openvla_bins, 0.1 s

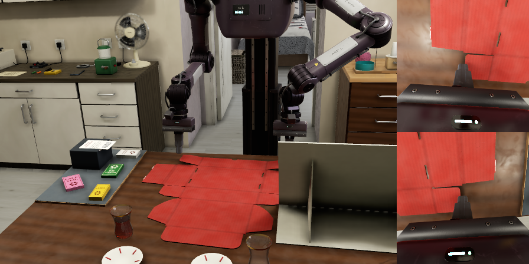R -71 66 1557, 1 98 20, -97 -4 25, 0. L 313 82 1457, 1 98 19, -97 -4 26, 0. Base. Camera 658, -5 -93 -35

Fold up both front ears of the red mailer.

126 134 131 128 128 128 0 130 135 130 128 128 128 3 128 128 128
